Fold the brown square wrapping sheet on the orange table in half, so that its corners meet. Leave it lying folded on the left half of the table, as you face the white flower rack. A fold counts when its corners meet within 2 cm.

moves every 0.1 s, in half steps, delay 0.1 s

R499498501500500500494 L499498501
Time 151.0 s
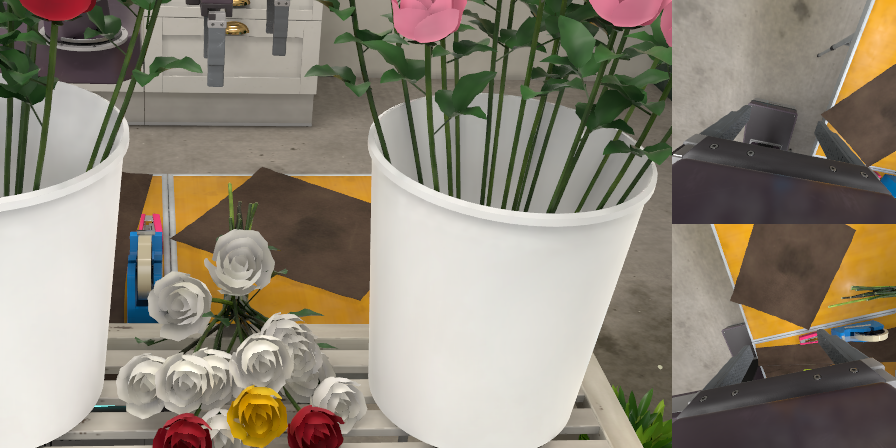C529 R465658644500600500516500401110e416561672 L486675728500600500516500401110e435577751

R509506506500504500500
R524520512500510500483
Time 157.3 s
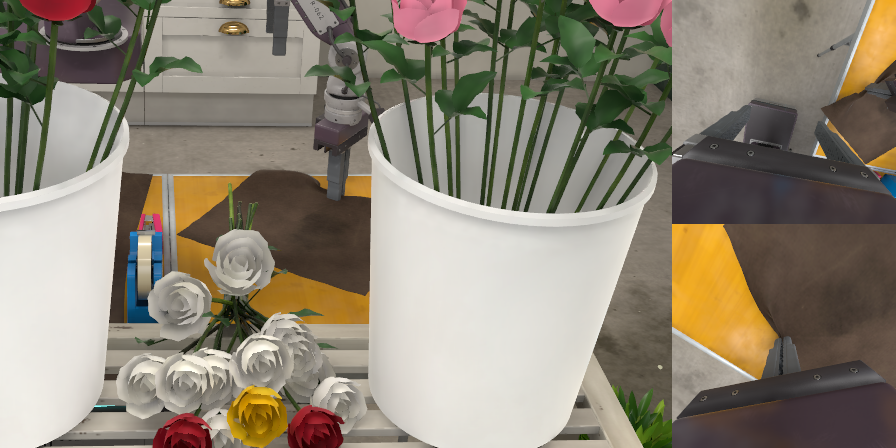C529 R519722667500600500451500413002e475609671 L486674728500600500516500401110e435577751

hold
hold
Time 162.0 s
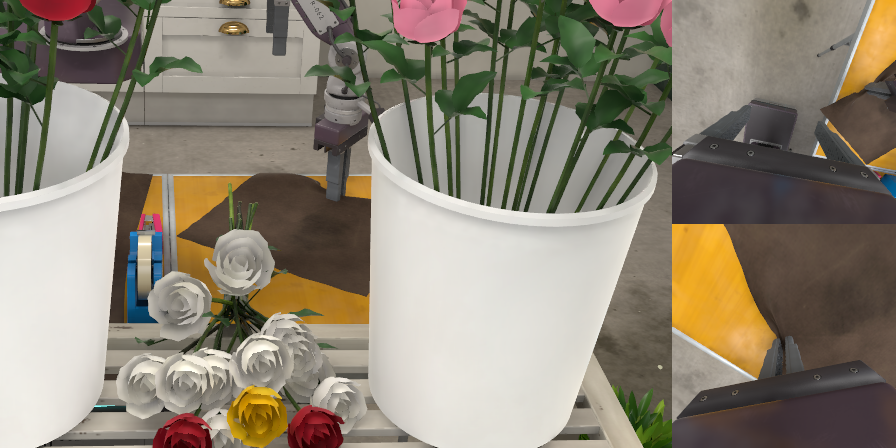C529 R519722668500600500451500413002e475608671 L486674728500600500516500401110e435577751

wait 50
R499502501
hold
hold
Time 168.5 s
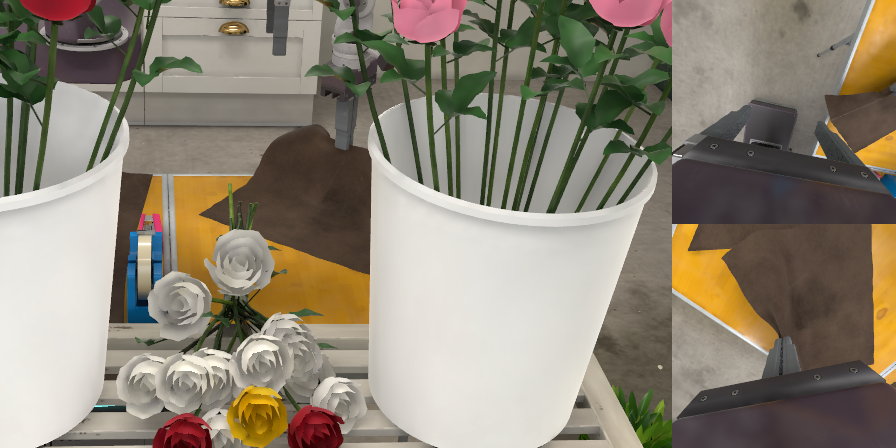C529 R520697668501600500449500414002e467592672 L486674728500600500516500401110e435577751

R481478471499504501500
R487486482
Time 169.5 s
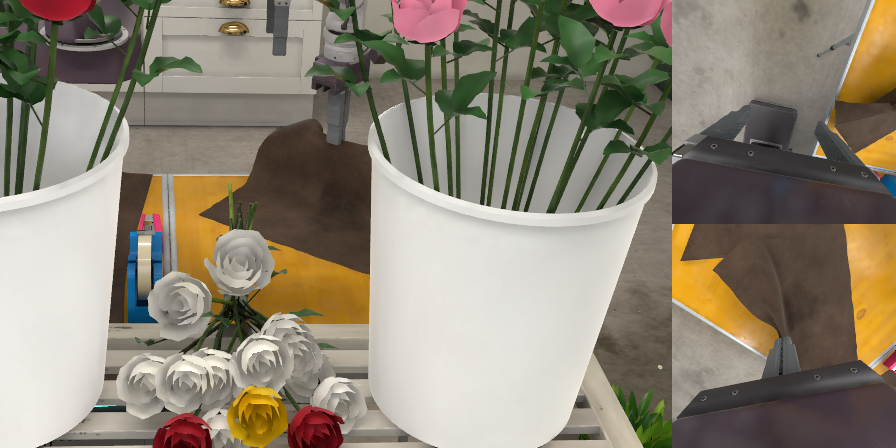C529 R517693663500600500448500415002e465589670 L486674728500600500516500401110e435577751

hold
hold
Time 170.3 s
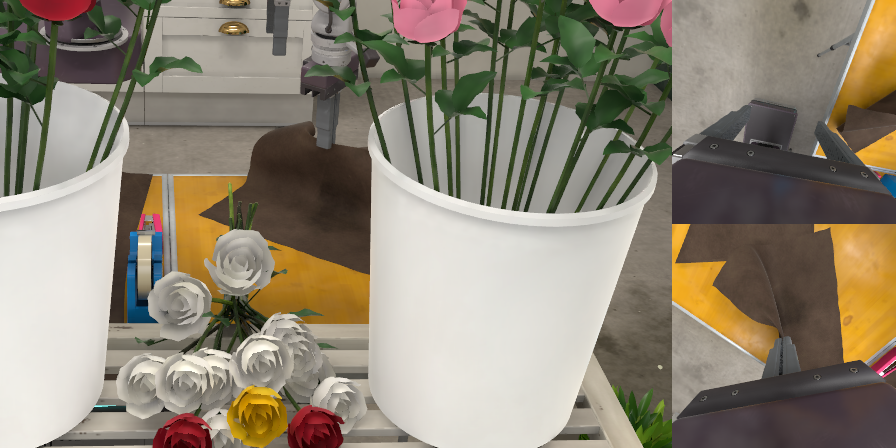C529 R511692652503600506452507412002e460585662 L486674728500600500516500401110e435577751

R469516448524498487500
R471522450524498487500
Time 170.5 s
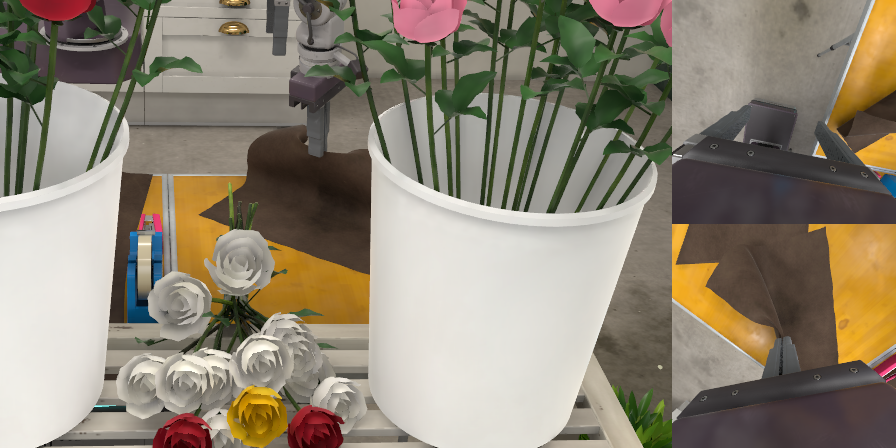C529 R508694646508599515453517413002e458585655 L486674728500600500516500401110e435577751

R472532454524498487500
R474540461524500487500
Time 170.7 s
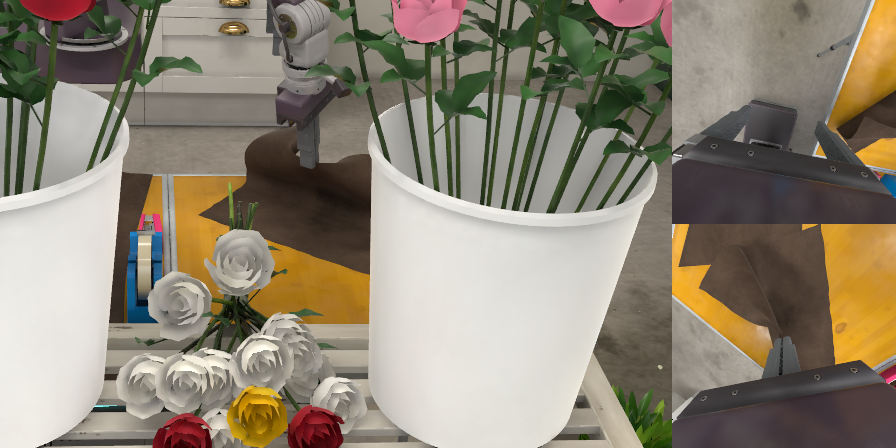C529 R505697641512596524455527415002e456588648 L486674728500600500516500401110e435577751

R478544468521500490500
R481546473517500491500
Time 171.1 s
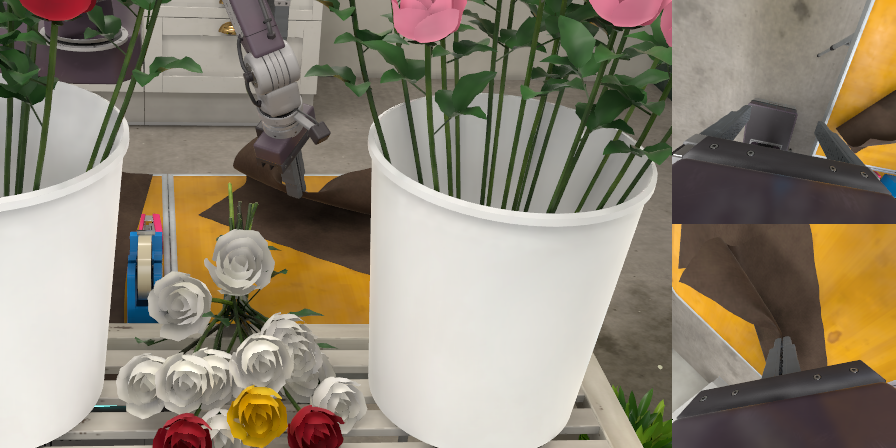C529 R501708635519591537457542420002e456598637 L486674727500600500516500401110e435577751

R493546493506500494500
R494540494504500496500
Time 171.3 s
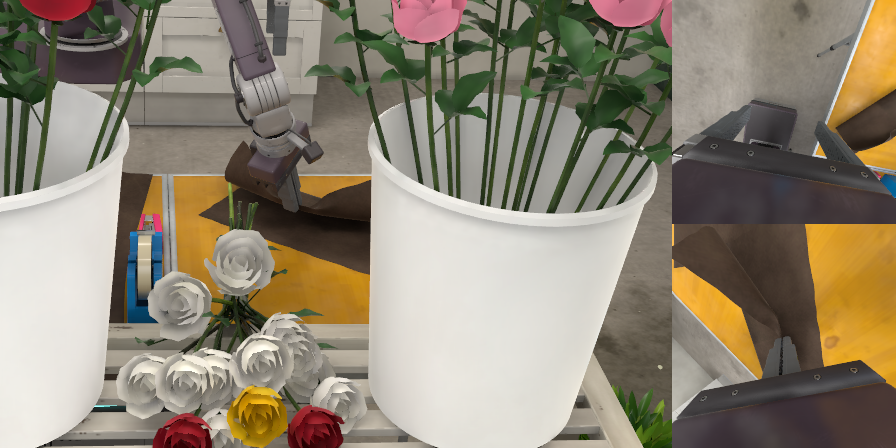C529 R501713634521589540458545421002e456602634 L486674728500600500516500401110e435577751

R496530499
R497520500501500499522
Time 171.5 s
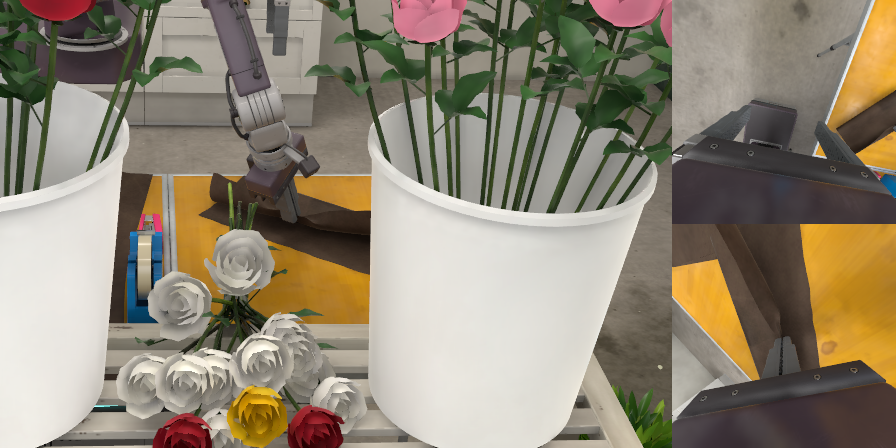C529 R500717634521589541459546421002e457606632 L486674727500600500516500401110e435577751

hold
hold
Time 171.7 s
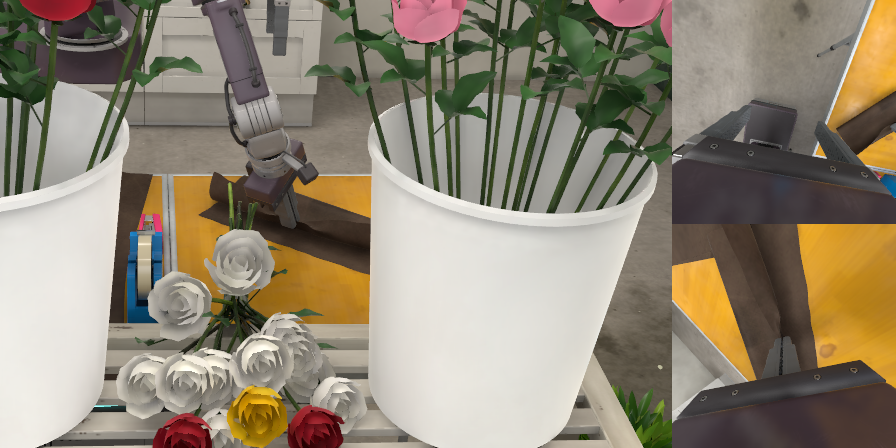C529 R500718633521588541459547421022e457607632 L486674728500600500516500401110e435577751

R499498501
R497496500497500500500
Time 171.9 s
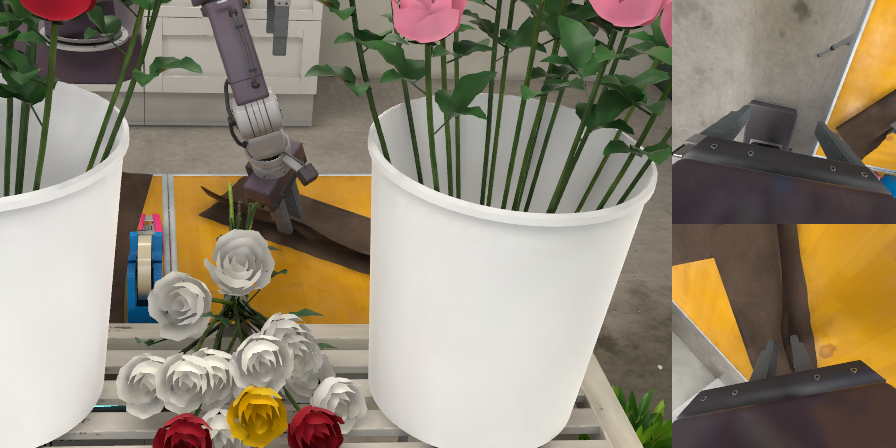C529 R500718633522589541459546421024e457607632 L486674728500600500516500401110e435577751

R491478492487500507500
R487464485476500513497
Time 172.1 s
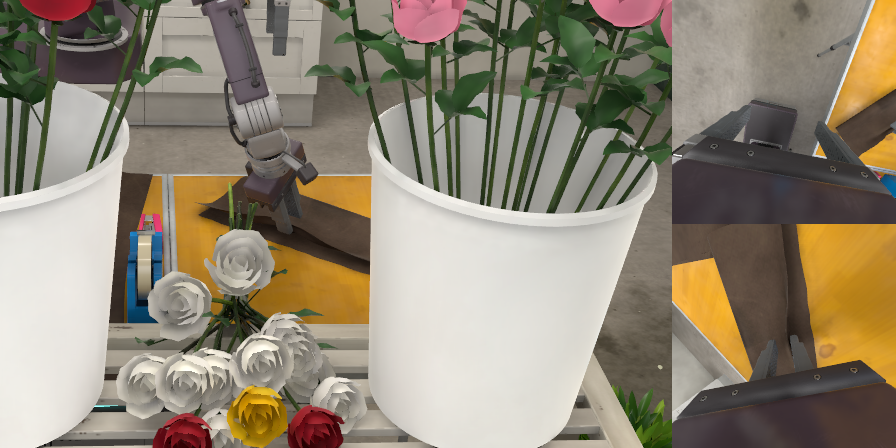C529 R500717633521589540459545421024e457607632 L486674727500600500516500401110e435577751

R491468492472500515500
R499480504471500516489
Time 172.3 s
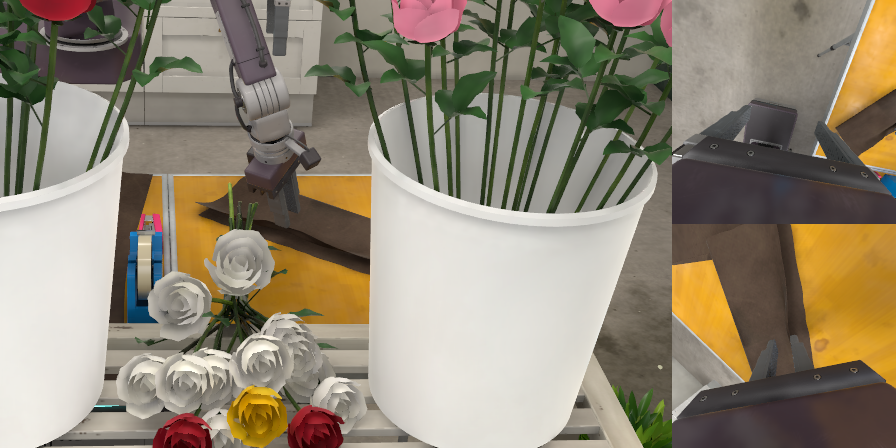C529 R499713631515595528456532416021e457599637 L486674728500600500516500401110e435577751

R503492511469500518500
R506500514468500516487
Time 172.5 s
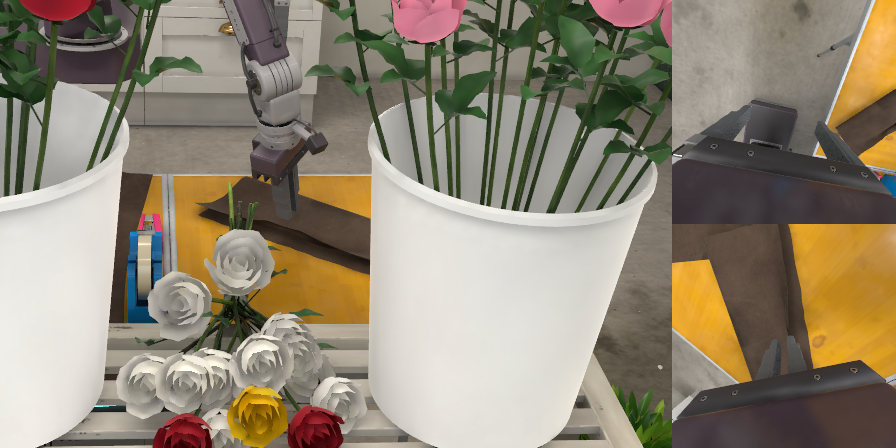C529 R499712632509598518454520413013e459596643 L486674728500600500516500401110e435577751

R507508515468500516500
R507516515472500515500
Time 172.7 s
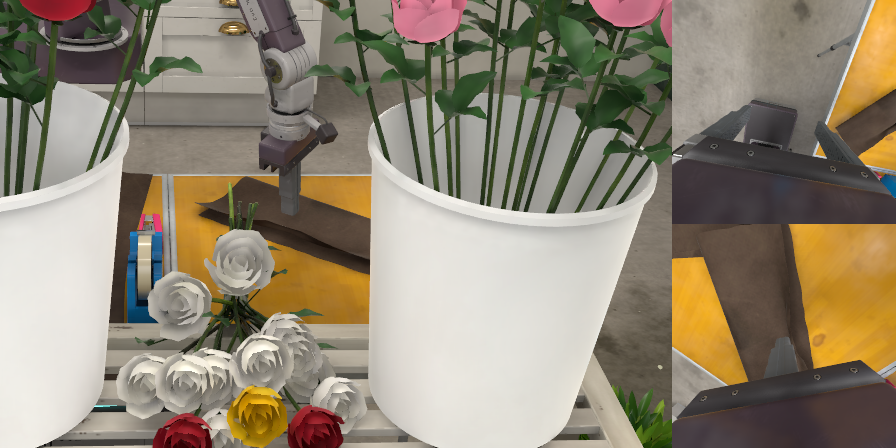C529 R500713633505599509454510412000e461596646 L487674728500600500516500401110e435577751

R504526510480500509500
R501534504
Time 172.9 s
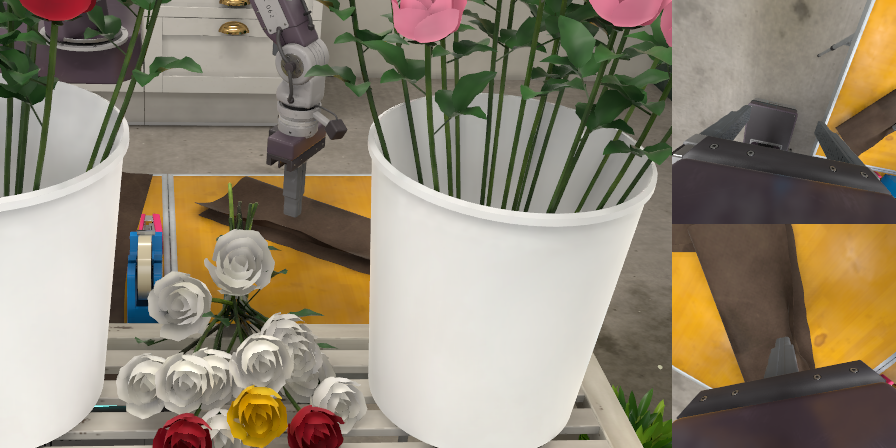C529 R501716635499600498454498411000e465598652 L487674728500600500516500401110e435577751

R499530501497500500500
R499520501
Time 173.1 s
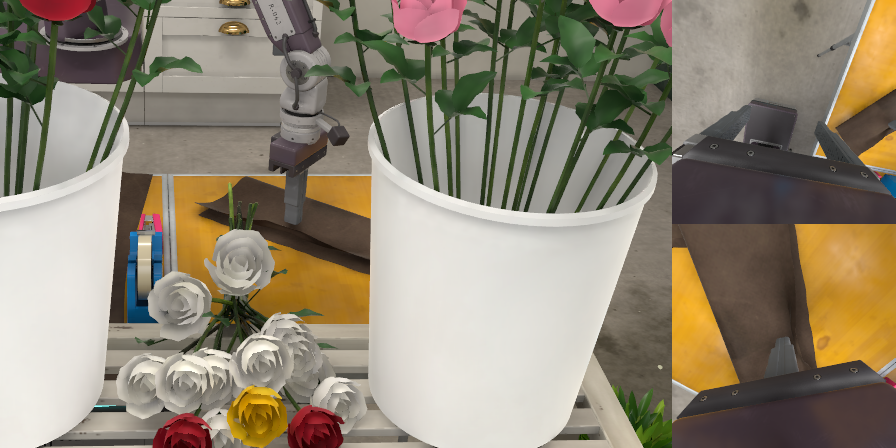C529 R501719635499600497453497412000e466599652 L487674728500600500516500401110e435577751

R499512501
R499508501
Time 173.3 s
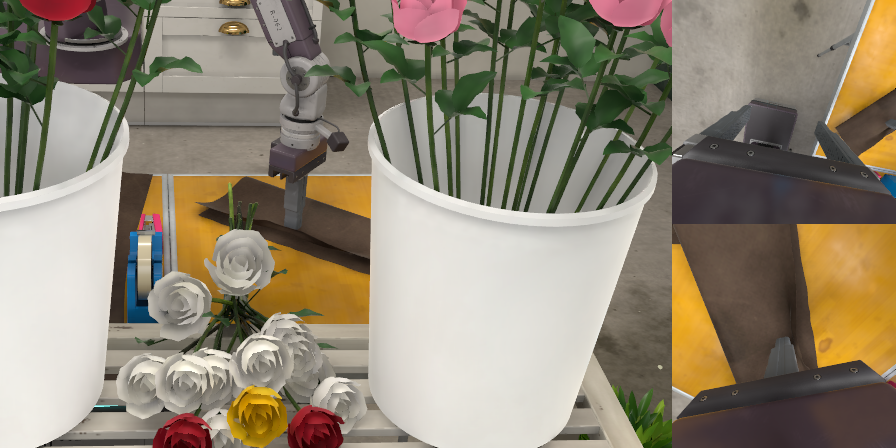C529 R501721635499600497454497411000e467602652 L486674727500600500516500401110e435577751

R499506501
R497504500500500500512
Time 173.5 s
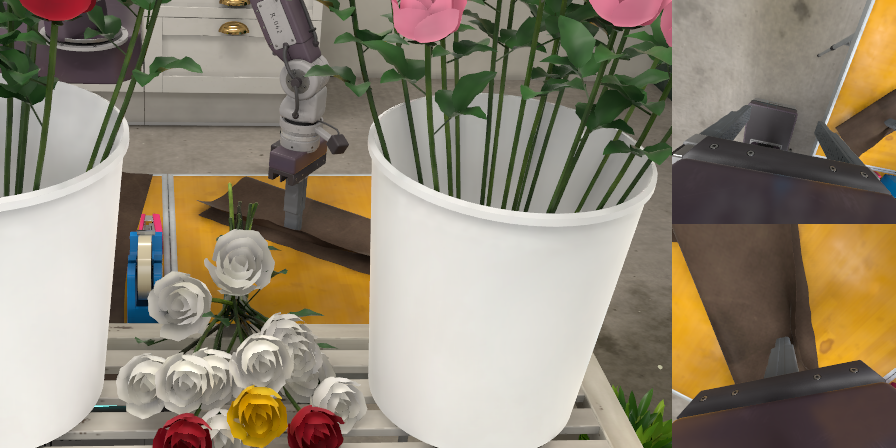C529 R501722635499600497454497411000e468602652 L486674728500600500516500401110e435577751

R496504496
R493502490500500500524
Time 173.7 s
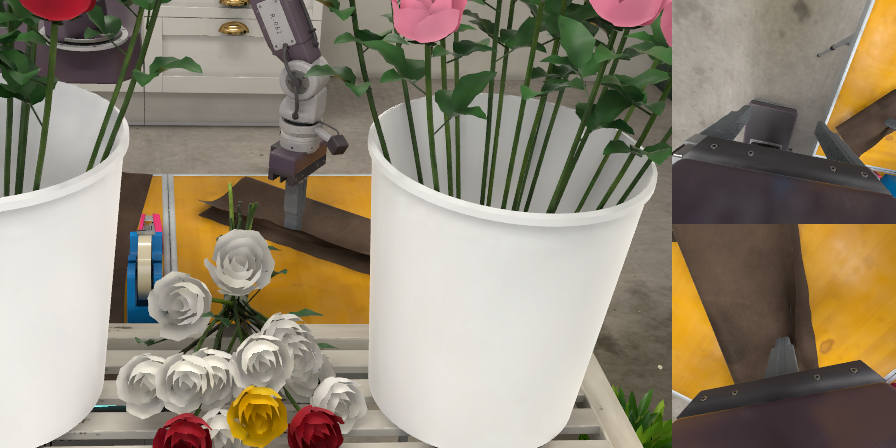C529 R501722635499600497454497411000e468602652 L486674728500600500516500401110e435577751

R491502489
R491504489500500500512
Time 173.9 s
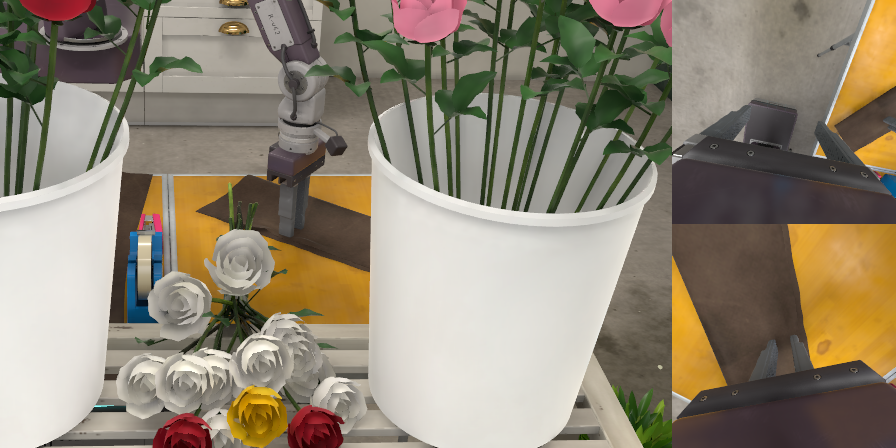C529 R500722633499600497454497411024e467602650 L486674728500600500516500401110e435577751

R490502487
R490502487499500501512
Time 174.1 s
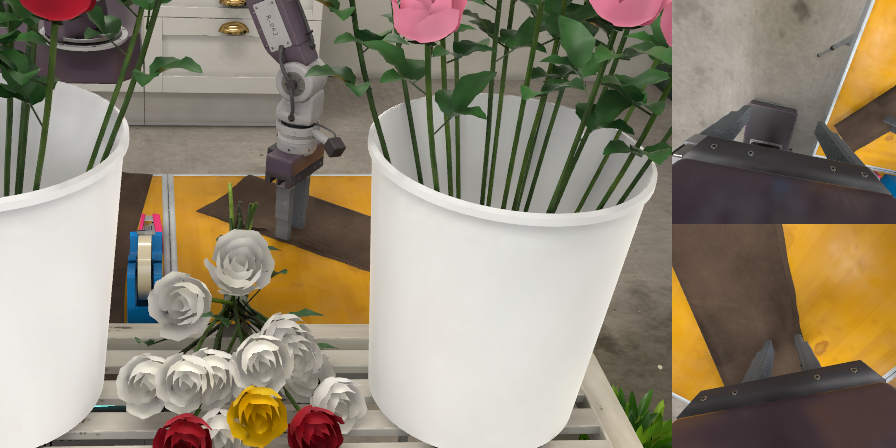C529 R500722632499600498454498411036e467602649 L486674728500600500516500401110e435577751

R490502487
R491502489499500501506
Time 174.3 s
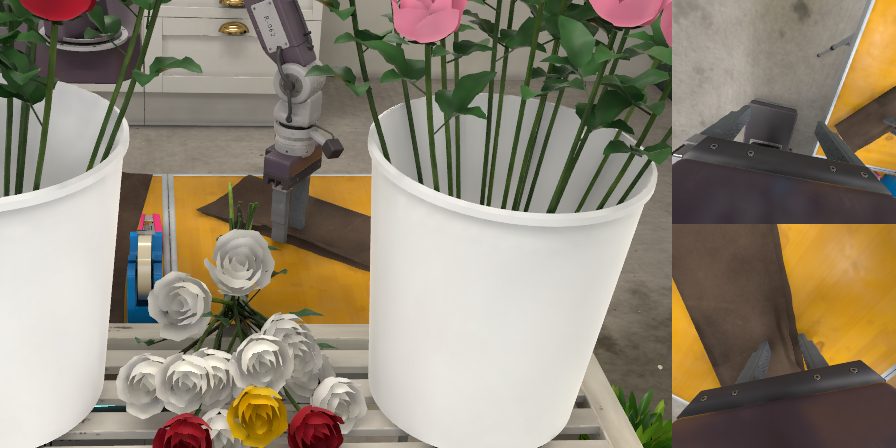C529 R499722631499600498454498411048e466602649 L486674728500600500516500401110e435577751

R490502490
R491502492
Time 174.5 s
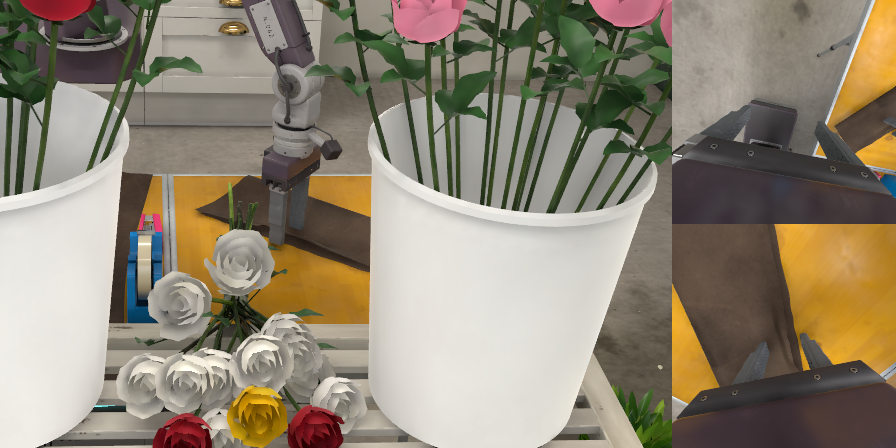C529 R499722630499600498454498411055e466602648 L486674728500600500516500401110e435577751

hold
hold
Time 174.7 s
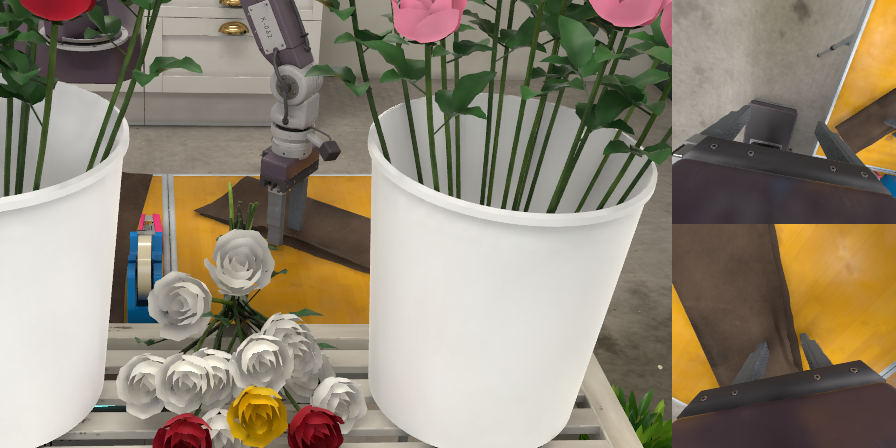C529 R498722629499600498454498411055e466602648 L486674728500600500516500401110e435577751

hold
R497482503500500500500
R497460503501500499504
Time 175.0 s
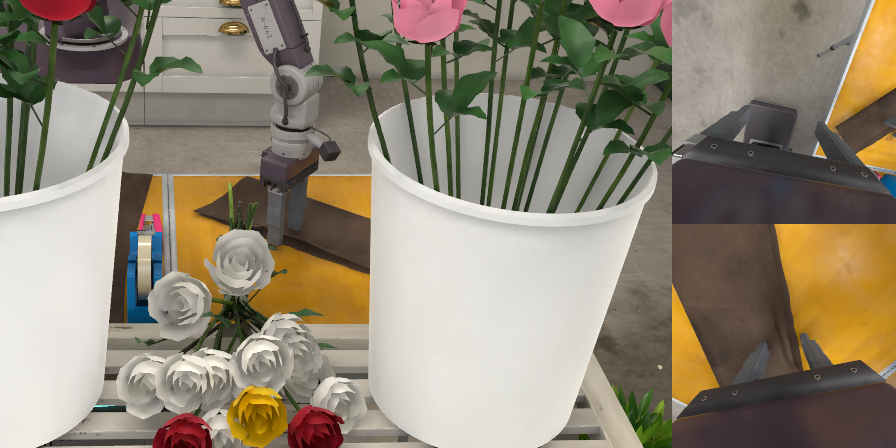C529 R498722629499600498454498411054e465601648 L486674728500600500516500401110e435577751

R494430506501500499500
R489410509503500500513
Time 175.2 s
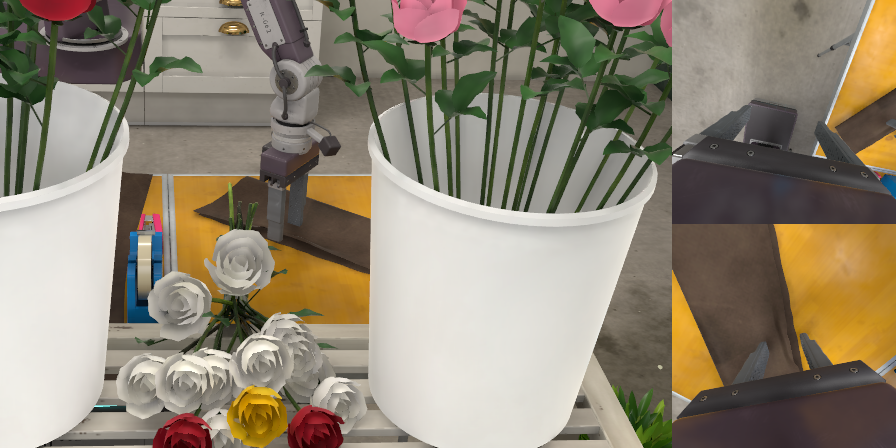C529 R498717629500600499453499412059e463596649 L487675727500600500516500401110e435577751

R480402512503500500500
R475404512503500500510
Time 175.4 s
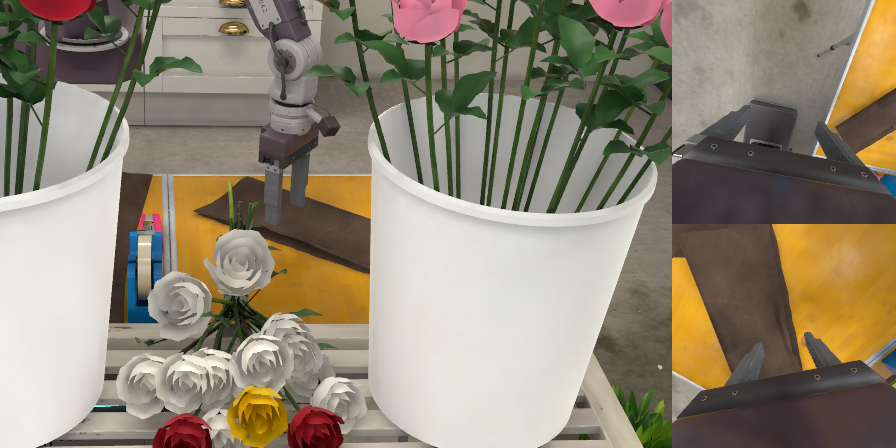C529 R497707630500600499453500412069e458589651 L486674728500600500516500401110e435577751

R471406513
R471406513501502501511
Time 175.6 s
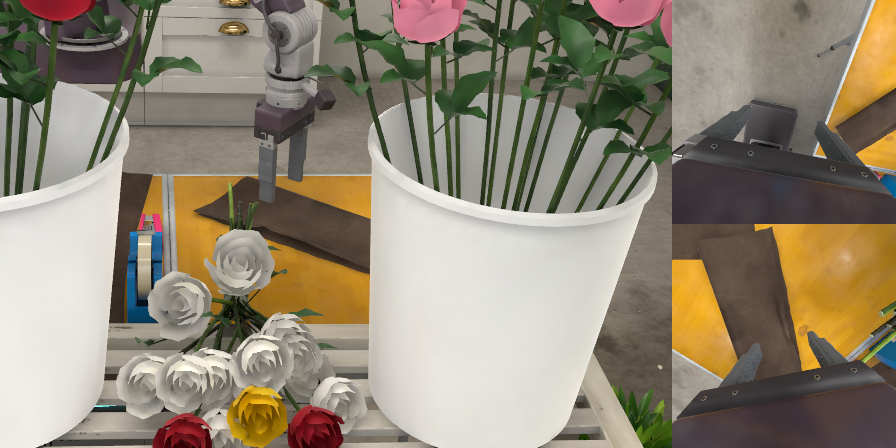C529 R494697631501600500454500411079e452581653 L486674728500600500516500401110e435577751

R468406513
R468404513500500503510
